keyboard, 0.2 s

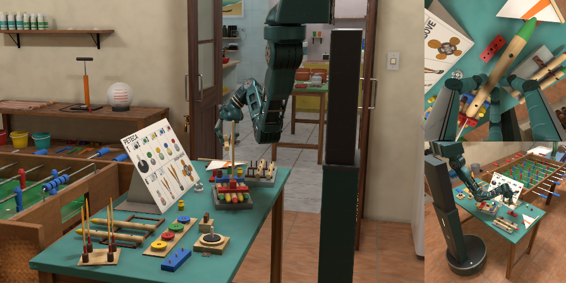R 65 489 2048, -11 99 5, 99 11 4, 20, tips 0 -25 153, 14 8 150, -12 7 151. Base. Camera 668, 0 23 97, 100 1 0

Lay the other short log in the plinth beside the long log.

> d36 f30 w13 k1 e4 l1 x15
